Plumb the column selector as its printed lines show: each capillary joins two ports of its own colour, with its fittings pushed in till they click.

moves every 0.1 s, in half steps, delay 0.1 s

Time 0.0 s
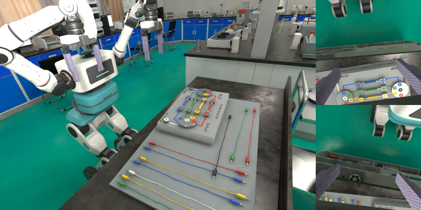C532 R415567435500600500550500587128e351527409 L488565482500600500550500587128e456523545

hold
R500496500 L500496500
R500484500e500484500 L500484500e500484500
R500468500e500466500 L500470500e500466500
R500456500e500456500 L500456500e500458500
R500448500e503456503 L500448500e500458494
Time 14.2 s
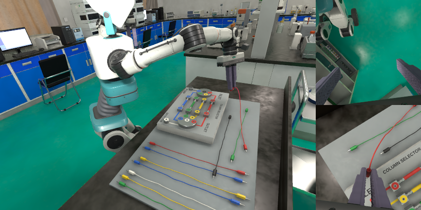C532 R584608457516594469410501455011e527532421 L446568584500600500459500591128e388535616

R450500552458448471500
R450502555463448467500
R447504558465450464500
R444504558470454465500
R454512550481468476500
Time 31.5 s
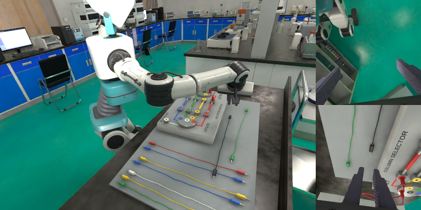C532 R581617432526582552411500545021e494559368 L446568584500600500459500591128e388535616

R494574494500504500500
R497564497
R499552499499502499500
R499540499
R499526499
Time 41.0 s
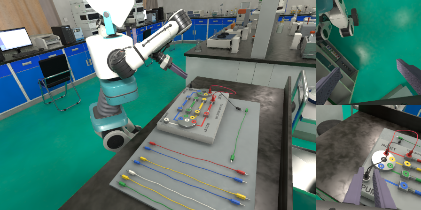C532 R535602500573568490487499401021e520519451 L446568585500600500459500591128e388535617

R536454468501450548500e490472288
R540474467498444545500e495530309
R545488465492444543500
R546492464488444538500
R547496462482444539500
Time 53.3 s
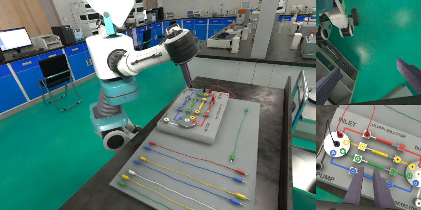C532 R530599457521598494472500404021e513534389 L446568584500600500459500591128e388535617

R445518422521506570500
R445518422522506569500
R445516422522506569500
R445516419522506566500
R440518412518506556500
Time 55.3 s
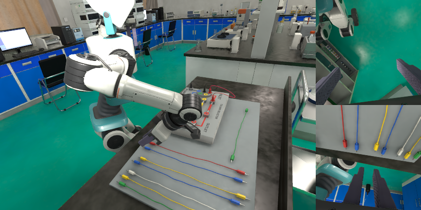C532 R473616374439573532454500411021e445538361 L446568584500600500459500591128e388535616

R497502494
hold
hold
R500534500e520494500
R499566501500502500500e534498497
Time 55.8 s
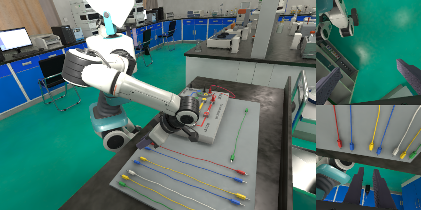C532 R472617372440573532454500411021e445535362 L446568584500600500459500591128e388535616

R499572501
R500564500499502499500
R500552500
R500540500
R500526500
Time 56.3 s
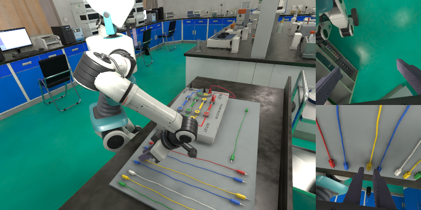C532 R471634372440573532452500412021e453538360 L446568584500600500459500591128e388535616

R500516500
hold
hold
R500504500500500500479
hold
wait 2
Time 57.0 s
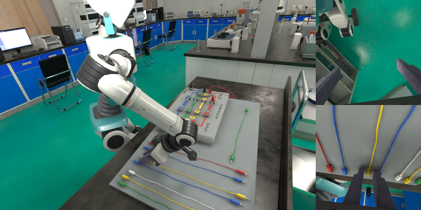C532 R471637372440573532453500412021e455539360 L446568585500600500459500591128e388535616

hold
hold
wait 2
R523488511
R547468523499500499500e507506498
R571448535496500493500e504504499
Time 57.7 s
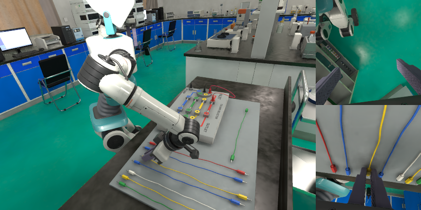C532 R475635374440574532453500412011e456539360 L446568584500600500459500591128e388535616

R588438541491500483500
R596436545485498469500
R598436548479496458500e479494502
R598434548476496452500e482498502
R600436546476496450500e489500500
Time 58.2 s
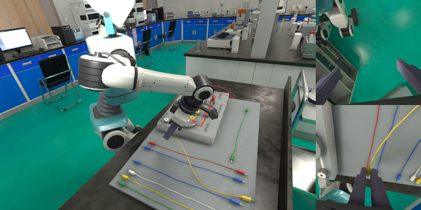C532 R500618385462590519455499411011e454538360 L446568584500600500459500591128e388535616

R601438548476496450500e504504499
R601438548476496450500e523510497
R601440548478494448500
R601438548478494448500
R601438548478494448500
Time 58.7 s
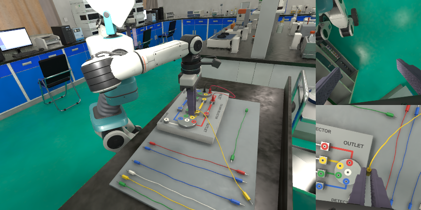C532 R527601398509600496459500409011e458540360 L446568584500600500459500591128e388535616

R601438548479494447500
R601440548479494447500e585534510
R601438548479494447500e601554517
R603436549481492451500
R603436549485494458500e633600553
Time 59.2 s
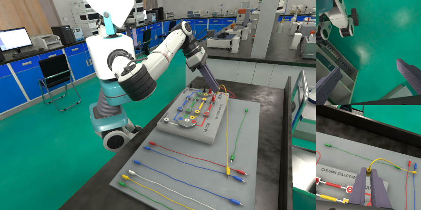C532 R555583412555581479464500407011e480549362 L446568584500600500459500591128e388535616

R601440550490496473500e631586574
R596446562494494486500e615540586
R567470586496494493500e592504580
R529500608497494497500e571480571
R489530612499492499500e548472554
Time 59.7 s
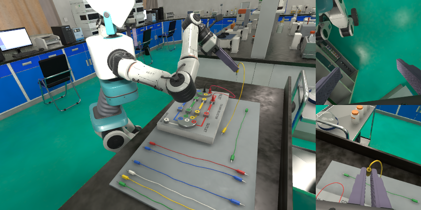C532 R577571431569569478469500405011e512564382 L447568584500600500459500591128e388535616

R460552605500492500500e535472542
R442566600501492501500e531474543 Le500502500
R441566599501494501500e535472556 Le500500500
R442568597500494503500e538474570
R444572593500494503500e537478580
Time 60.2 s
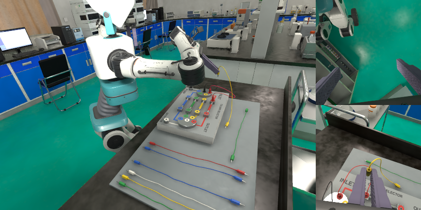C532 R565586459571568481475500403011e523557397 L446568584500600500459500591128e388535616

R456582577e530486573
R471592556501498501500e520488560
R489586528e510490530
R502572507e503490508
R504558499e501500499
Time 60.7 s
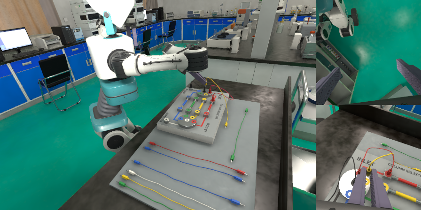C532 R557608474571568483477500403011e530553414 L447568585500600500459500591128e388535616

R504544499e501512501
R503522500
hold
hold
hold
hold
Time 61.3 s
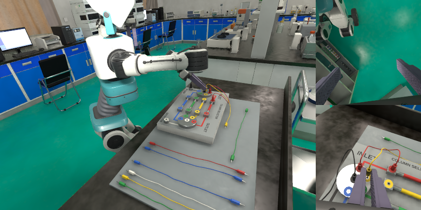C532 R558616474571569483477500403011e530554415 L446568584500600500459500591128e388535616

R501508499
R501516499
R500516497
R499512499
R500508500
R500510500
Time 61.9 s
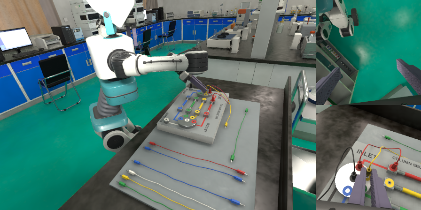C532 R558618474571568483477500403011e530555415 L446568584500600500459500591128e388535616

R499512499
R499516499500500503500
R500522497
R497524497500500506500
R497528497499500510500
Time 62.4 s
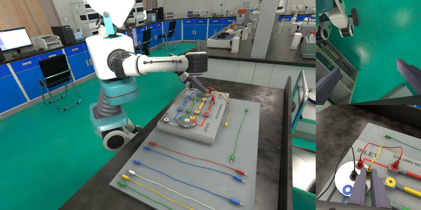C532 R558620474571568483477500403011e531557415 L446568584500600500459500591128e388535616

R496532496
R496530496
hold
hold
R497514497500500506500
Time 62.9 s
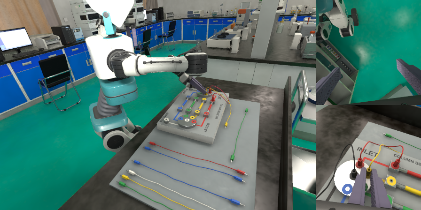C532 R558621474571568483477500403011e531557415 L446568584500600500459500591128e388535616

R499502499500500503510
R500500500
hold
hold
hold
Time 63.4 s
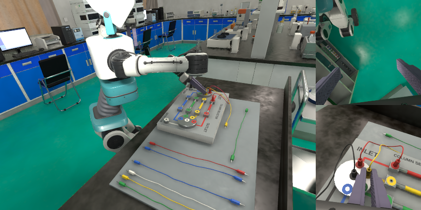C532 R558622474571568483477500403017e531557415 L446568584500600500459500591128e388535616

hold
hold
hold
R482478505e502466513
R463452506500498500500e499432521
R460422504501494504500e487420502
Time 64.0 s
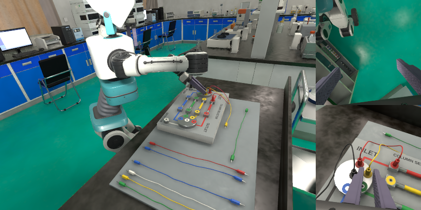C532 R556620474570569483477500403021e531554416 L447568584500600500459500591128e388535616

R472406495502490513500e477430458
R490412473502474530500e448448392
R505430452502458544500
R517454436501452548500
R526476430497450550500
